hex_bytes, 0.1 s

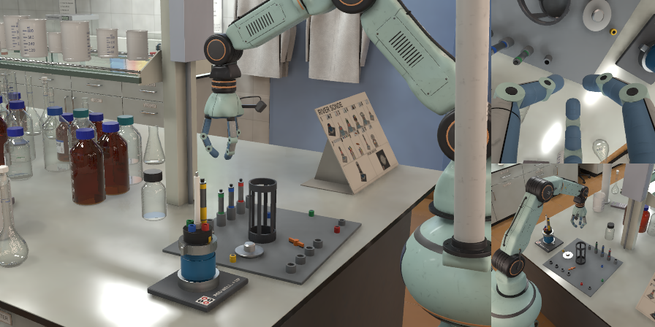R -51 396 1508, 0 100 -2, -55 -2 -84, 25, tips 0 -20 147, 17 11 147, -18 10 147. Base. Camera 1446, 0 27 96, 100 -1 0

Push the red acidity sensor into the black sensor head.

7836F68538167ED7E9D35800800800800800800800800800800800800
